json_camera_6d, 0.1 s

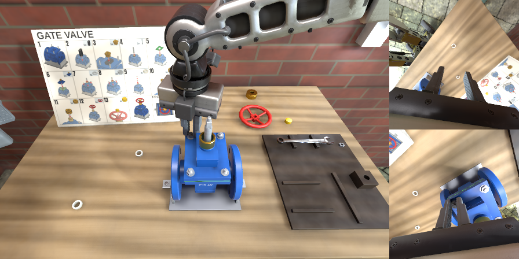R -7 2 420, 0 66 75, 96 22 -19, 12. L -284 -4 273, 0 66 75, -50 -65 57, 43. Base. Head 0 49. Camera 475, 0 -66 -75
{"right": {"position": [-0.007, 0.002, 0.420], "rotation": [0.291, -0.715, 0.635, 0.957, 0.221, -0.190], "gripper": 0.012}, "left": {"position": [-0.284, -0.004, 0.273], "rotation": [-0.868, 0.373, -0.328, -0.497, -0.652, 0.572], "gripper": 0.043}, "base": [0.000, 0.000, 0.000], "head": [0.000, 0.849]}

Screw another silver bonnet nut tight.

{"right": {"position": [-0.007, 0.001, 0.420], "rotation": [0.365, -0.698, 0.616, 0.931, 0.271, -0.245], "gripper": 0.022}, "left": {"position": [-0.284, -0.004, 0.272], "rotation": [-0.868, 0.373, -0.328, -0.497, -0.652, 0.572], "gripper": 0.043}, "base": [0.000, 0.000, 0.000], "head": [0.000, 0.849]}
